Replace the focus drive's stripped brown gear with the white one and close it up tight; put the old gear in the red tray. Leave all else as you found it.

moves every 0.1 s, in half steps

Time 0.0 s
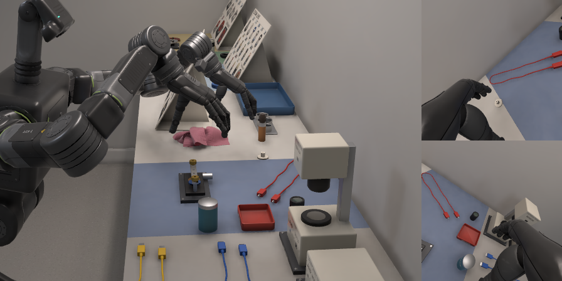C522 R492623578500600500600500495096t515488623i521606624m504606625r487607622l472604602e435606514 L515648672500600500400500505096t515512623i521394624m504394625r487393622l472396602e452638731

R498498500 L498498500
E510499
E534497
E568494
E602491
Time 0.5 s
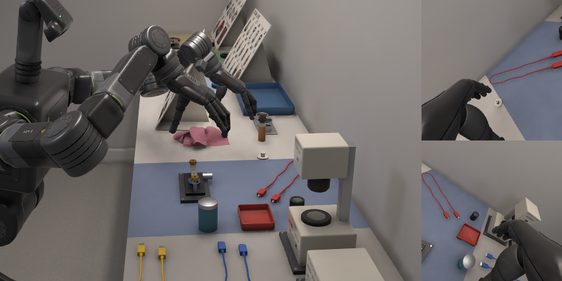C522 R492623578499600500600501495096t515488623i521606624m504606625r487607622l472604602e435606514 L515648672500600500400500505096t515512623i521394624m504394625r487393622l472396602e452638731

E626489
E635489
E625490
E599492
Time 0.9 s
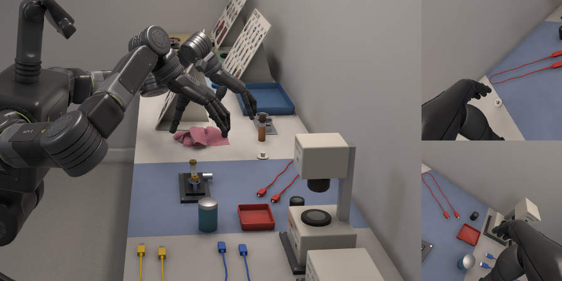C522 R492623578499600500600501495096t515488623i521606624m504606625r487607622l472604602e435606514 L515648672500600500400500505096t515512623i521394624m504394625r487393622l472396602e452638731

E562495
hold
hold
hold
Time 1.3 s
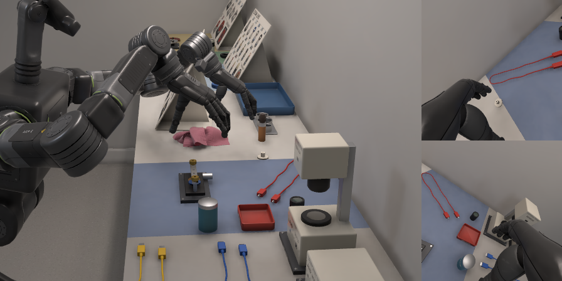C522 R492623578499600500600501495096t515488623i521606624m504606625r487607622l472604602e435606514 L515648672500600500400500505096t515512623i521394624m504394625r487393622l472396602e452638731

hold
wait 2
B500499501
B499493511
B498483529
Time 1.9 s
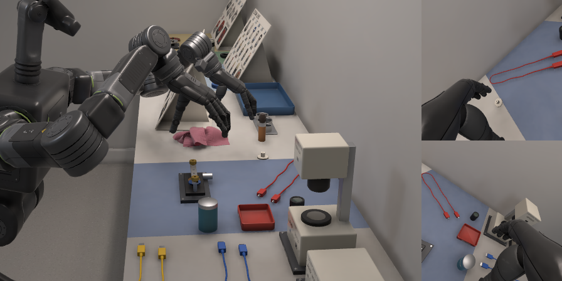C522 R492623579499600500600501495096t515488623i521606624m504606625r487607622l472604602e436606514 L514648673500600500400500505096t515512623i521394624m504394625r487393622l472396602e451638731

B498473545
B498469551
B498474542
B499485524
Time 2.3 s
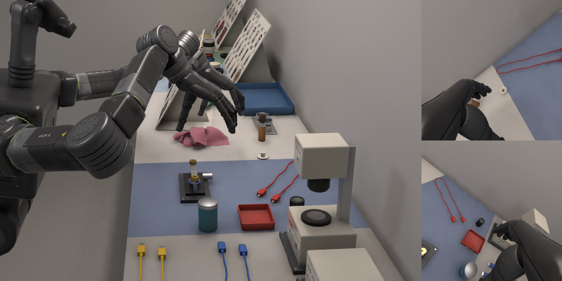C522 R496623583500600500600500508096t515488623i521606624m504606625r487607622l472604602e448606512 L506647679500600500400500492096t515512623i521394624m504394625r487393622l472396602e436638729

hold
hold
hold
hold
